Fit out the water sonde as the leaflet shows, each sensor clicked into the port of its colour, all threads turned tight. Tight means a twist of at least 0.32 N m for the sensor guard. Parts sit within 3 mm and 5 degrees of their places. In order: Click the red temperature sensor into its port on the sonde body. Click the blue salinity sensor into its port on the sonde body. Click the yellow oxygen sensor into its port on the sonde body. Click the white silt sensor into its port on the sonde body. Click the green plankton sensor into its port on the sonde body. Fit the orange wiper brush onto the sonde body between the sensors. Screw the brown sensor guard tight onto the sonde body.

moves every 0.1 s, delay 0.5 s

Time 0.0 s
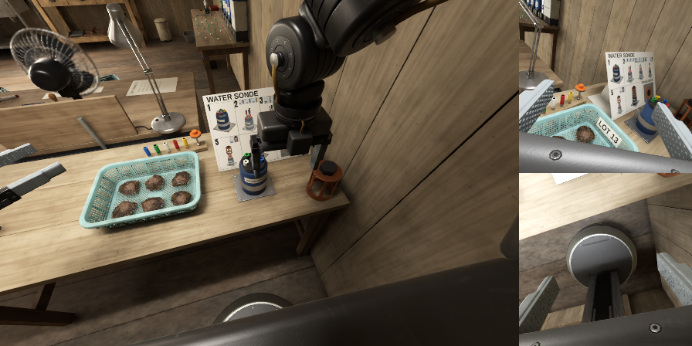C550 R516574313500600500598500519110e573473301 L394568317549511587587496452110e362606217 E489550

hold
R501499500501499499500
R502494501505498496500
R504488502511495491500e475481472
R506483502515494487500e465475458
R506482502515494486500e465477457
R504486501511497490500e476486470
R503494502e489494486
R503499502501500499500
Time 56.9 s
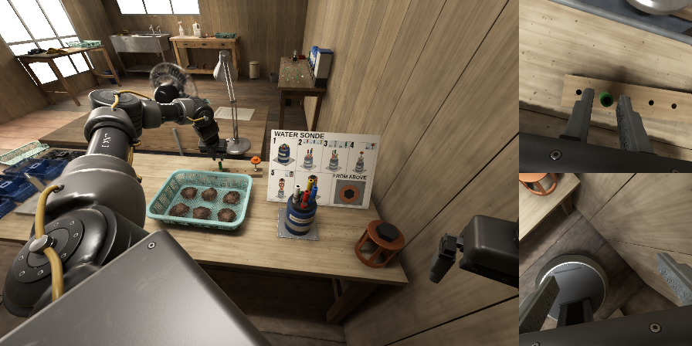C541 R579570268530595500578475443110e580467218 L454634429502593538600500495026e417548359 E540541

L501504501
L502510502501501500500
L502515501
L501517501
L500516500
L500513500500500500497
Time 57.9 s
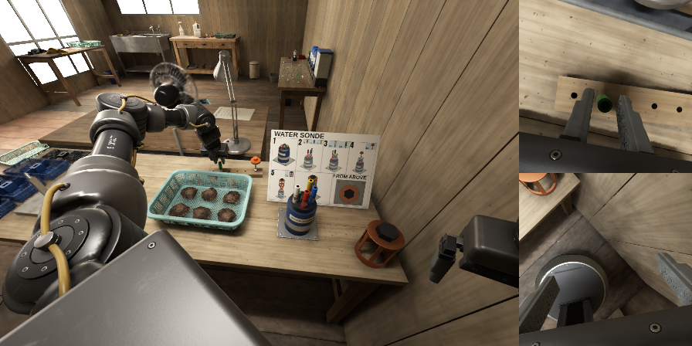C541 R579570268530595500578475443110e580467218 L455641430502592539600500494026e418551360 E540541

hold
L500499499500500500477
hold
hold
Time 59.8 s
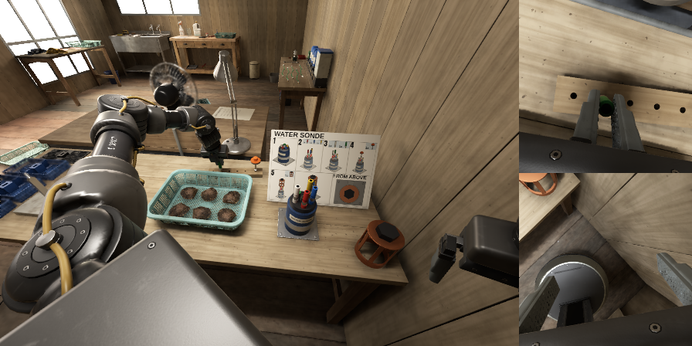C541 R579570268530595500578475443110e580467218 L455636429502592539600500494014e417549359 E540541

L537469471499504500500
L539474470499504500500
L541478469500504500500e521477504
L542481468500504500500e526474504
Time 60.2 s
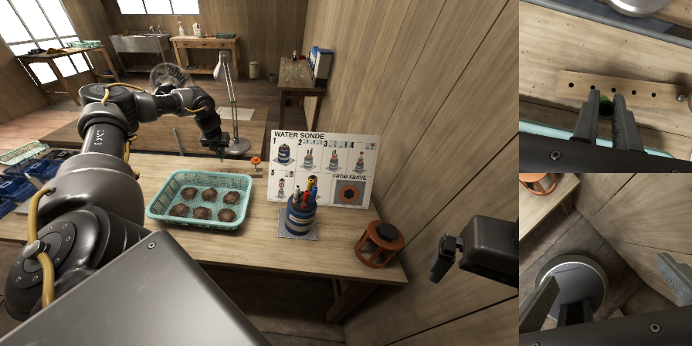C541 R579570268530595500578475443110e580467218 L463617423504592539600500491014e415542357 E540541

L543482466499504500500e529475504
L544484466499504500500e532474503
L544487467499504500500e534475502
L543488467500504500500e535475500
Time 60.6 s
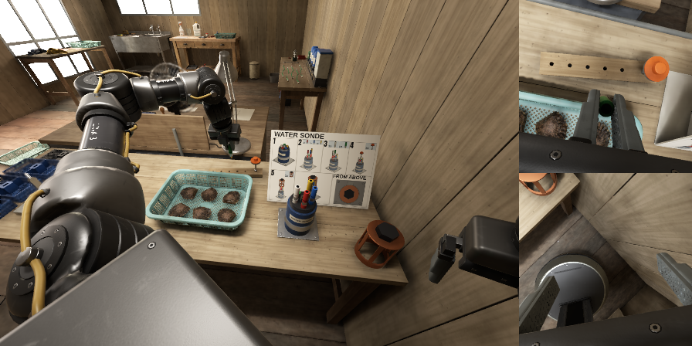C541 R579570268530595500578475443110e580467218 L476607412506592538599499486014e421535359 E540541

L543489465500504500500e538474498
L543490464500504500500e540474496
L542491464499504500500e540479495
L542492464499504500500e541484495
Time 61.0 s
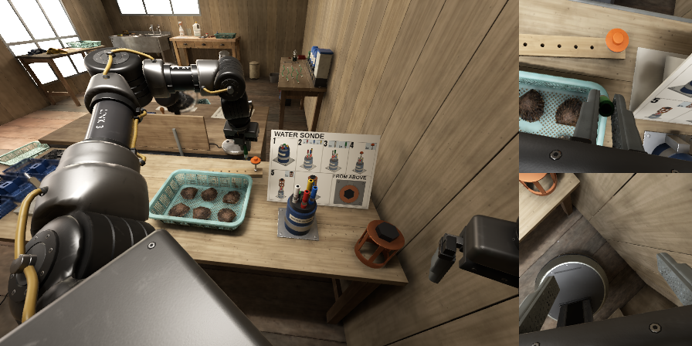C541 R579570268530595500578475443110e580467218 L494600399508592538598500480014e433524360 E540541

L541494463500503500500e544481491
L540497463500503500500e546478486
L536500465e542483487
L530504469499502499500e536492490
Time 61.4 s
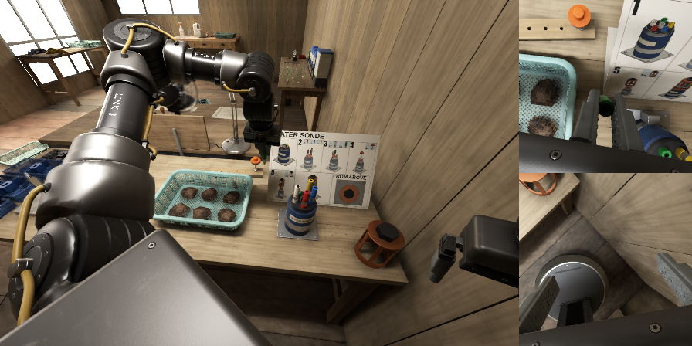C541 R579570268530595500578475443110e579467218 L514595383510592538597500474014e450514358 E540541

L520510480e525501496
L510515490500501500500e516508501
L503519496e510512504
L501519499e506511505
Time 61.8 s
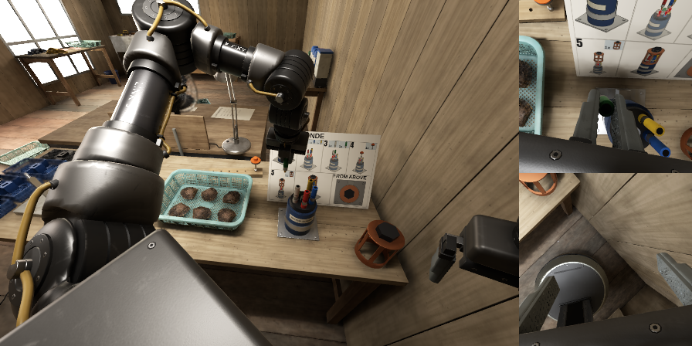C541 R579570268530595500578475443110e579466218 L529593369511592537596500471014e469506354 E540541

L500512500
hold
hold
hold
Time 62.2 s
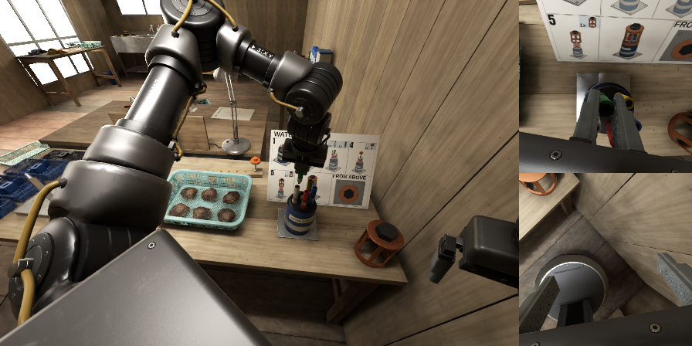C541 R579570268530595500578475443110e579467218 L536598362512592537595500469014e477508353 E540541

hold
L500501500
L499503500
L499505499
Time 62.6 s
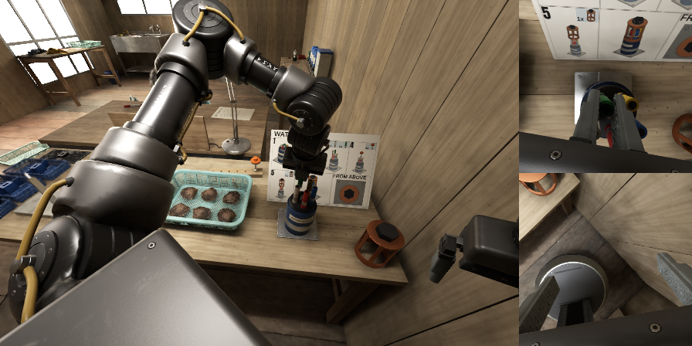C541 R579570268530595500578475443110e580467218 L536602362512592537595500469014e478510354 E540541

L499505499
L499505500
L500505500
L500506500
L500506500
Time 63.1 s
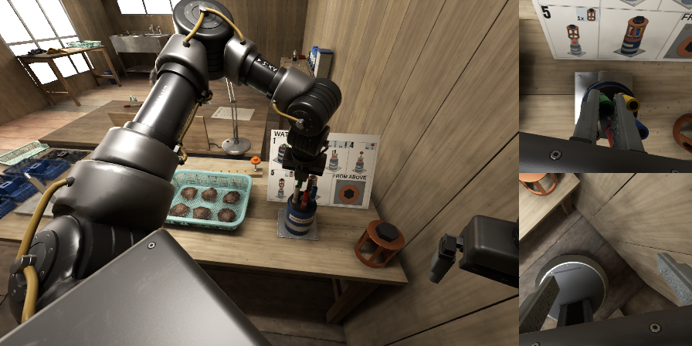C541 R579570268530595500578475443110e579467218 L536603362512592537595500469014e478511354 E540541

L500506500
L500506500
L500505500
L500505500
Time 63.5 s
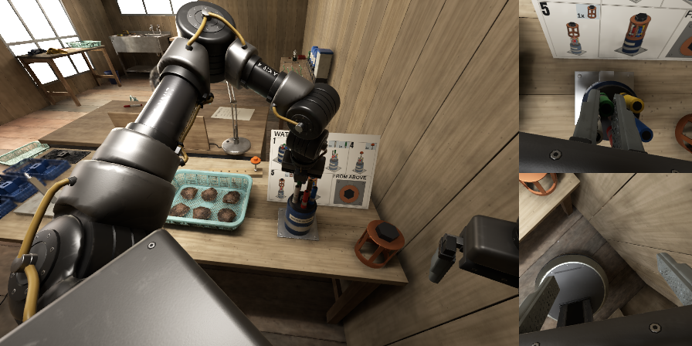C541 R579570268530595500578475443110e580467218 L536606362512592537595500469014e478512355 E540541

L500506500
L500508500
L500511500
L500513500
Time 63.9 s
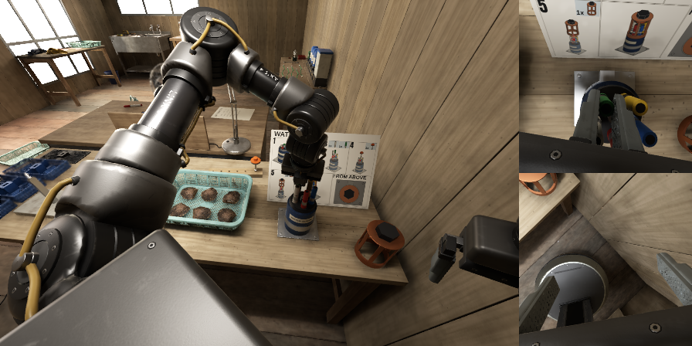C541 R579570268530595500578475443110e580467218 L536608362512592537595500469014e479514356 E540541

L499515500
L500501501500500500500
L500501501499500500500
hold
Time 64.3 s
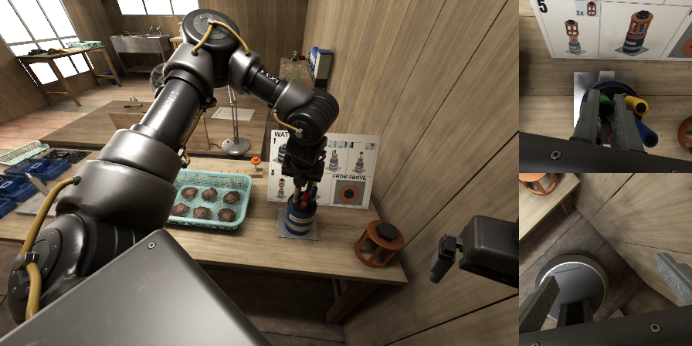C541 R579570268530595500578475443110e580467219 L536609362512592538595500469014e480515356 E540541

hold
L500501501500500500500
hold
L500501500
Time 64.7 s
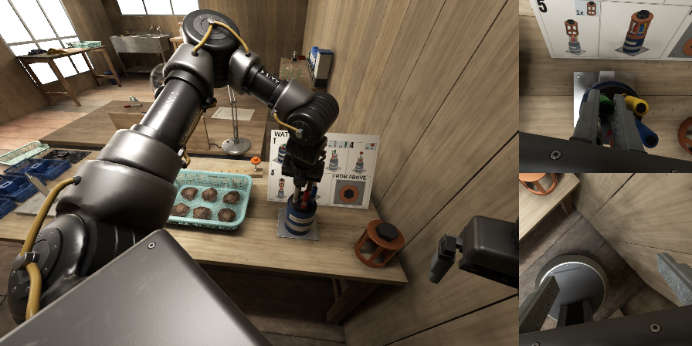C541 R579570268530595500578475443110e579467218 L536608361512592537595500469014e479514356 E540541

L500500500
L500498500
hold
hold
L500498500499500500510
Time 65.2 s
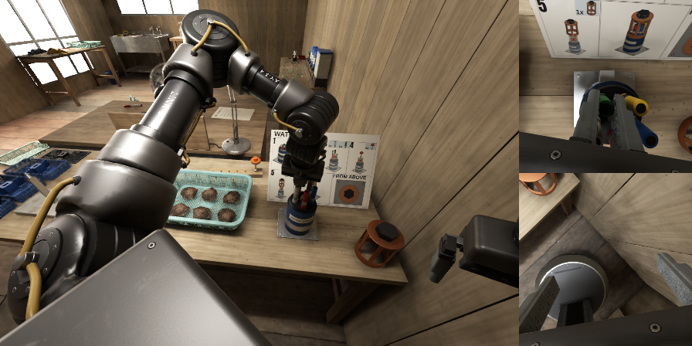C541 R579570268530595500578475443110e580467218 L536608362512592537595500469014e479514356 E540541

L500498500499500500508
hold
hold
L500499500
L500491500
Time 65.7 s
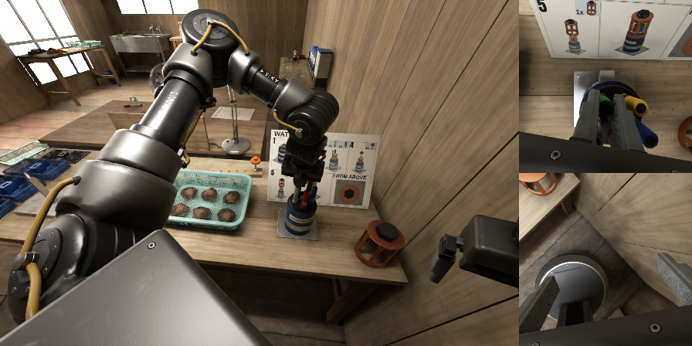C541 R579570268530595500578475443110e579467218 L536608362512592537595500469014e479514356 E540541

L499482500
L498479500
L497481503500500500514
L490487512500501500500
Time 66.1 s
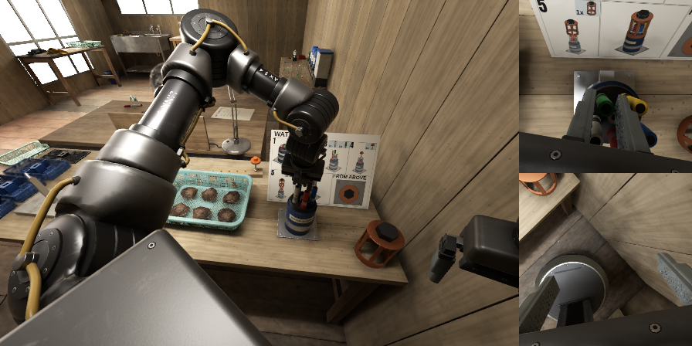C541 R579570268530595500578475443110e580467218 L536608362512592536595500469022e479514356 E540541

L482493523500502500500
L472498533500504501500e460505509
L466500539499505501500e453508509
L463501541499506500500e449512508
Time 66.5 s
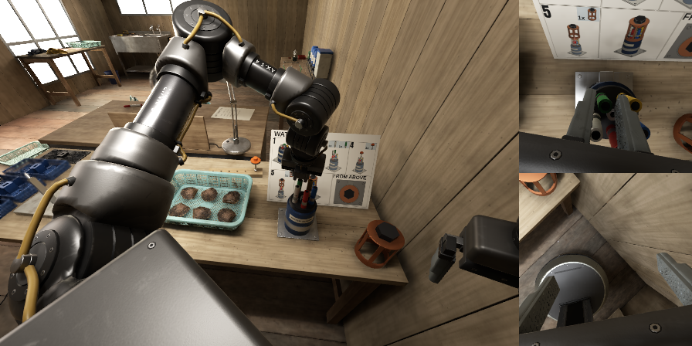C541 R579570268530595500578475443110e580467218 L535601362512592536595500469022e476510355 E540541

L463502541499507500500e451513505
L464503543499508501500e454517504
L465504544499508501500e459525505
L467507544499508501500
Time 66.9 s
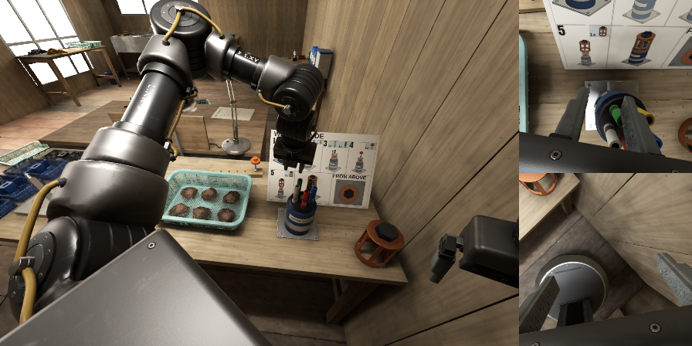C541 R579570268530595500578475443110e580467218 L525599375513593535593500464036e460512358 E540541

L469510545499508501500
L475513546499508500500e485522504
L480517546499508500500e495523506
L486525546500508501500
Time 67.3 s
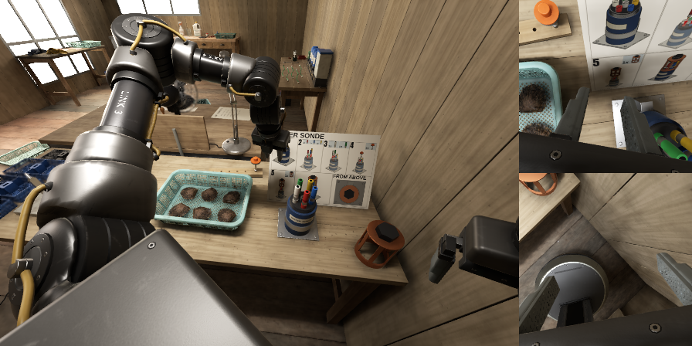C541 R579570268530595500578475443110e580467218 L510600392516594531589500454036e441519360 E540541

L493531544500507501500
L500537537500505501500
L505539528500504501500
L505535516501503500500e517526507
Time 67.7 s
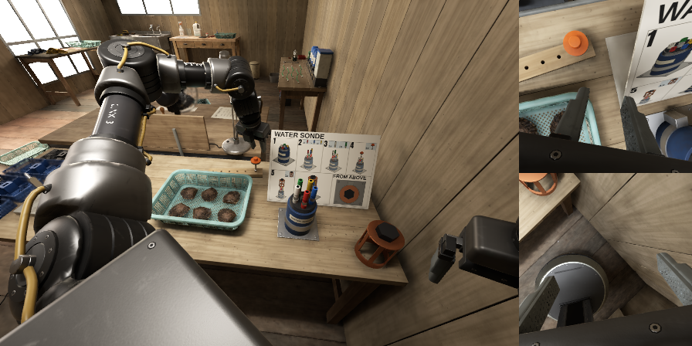C541 R579570268530595500578475443110e580467218 L499606412519594527583499445036e434529362 E540541

L503527506
L502515500
hold
L501500499
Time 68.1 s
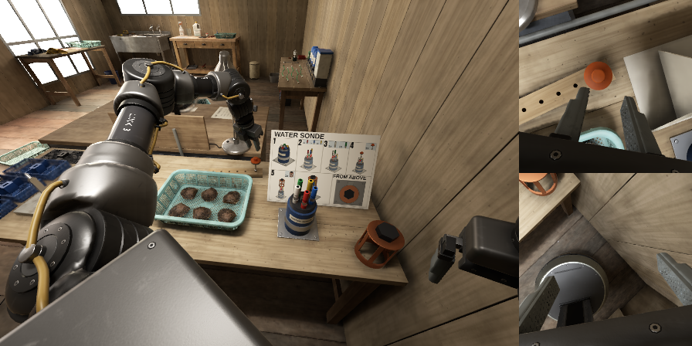C541 R579570268530595500578475443110e580467218 L497618426520595525579499439036e444537365 E540541

hold
hold
L501504501
L502508502
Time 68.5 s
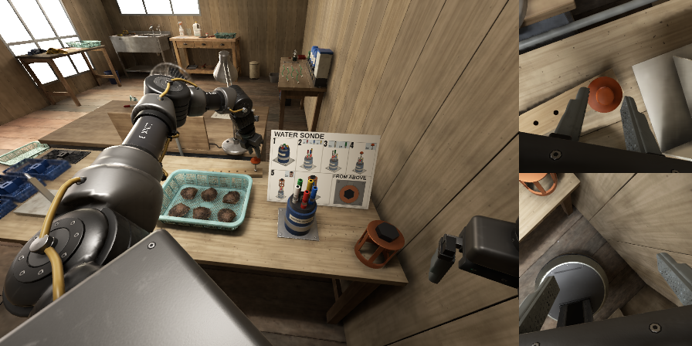C541 R579570268530595500578475443110e580467218 L498627429521595525578500437036e445543366 E540541

L502511501
L501511500
L499510500
L499507500500500500497
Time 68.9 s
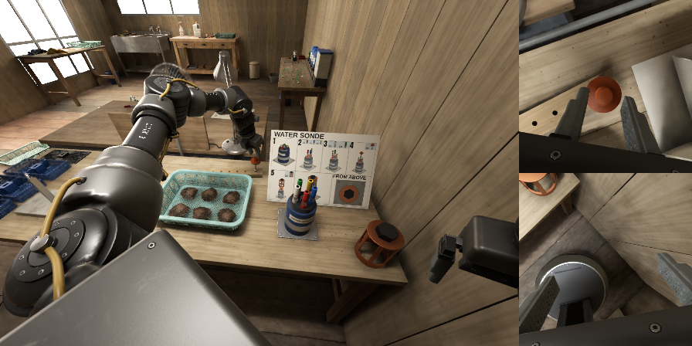C541 R579570268530595500578475443110e580467218 L498627429521595525578500437036e445543366 E540541

L500504500
L500503500
hold
hold
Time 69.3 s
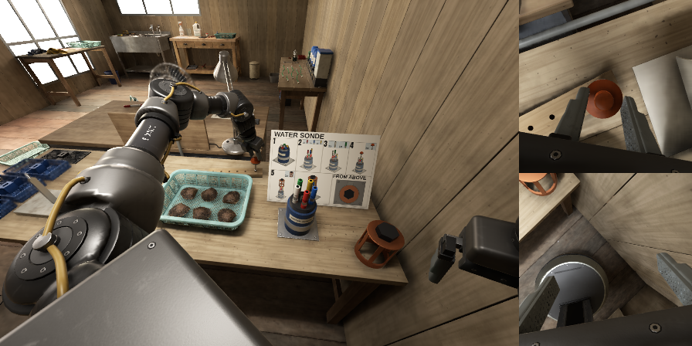C541 R579570268530595500578475443110e580467218 L498632429521595525578500437036e446546367 E540541

L500500499500500500467
hold
hold
hold
